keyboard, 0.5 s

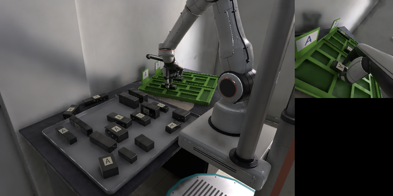R 136 535 1207, -1 100 1, 43 0 90, 14, tips 22 41 176, 22 90 178, 9 64 89, -14 60 80, -31 60 72. Camera 573, 0 46 89, 100 0 0

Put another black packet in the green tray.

> z3 thumb -4 -35 11 index -6 33 12
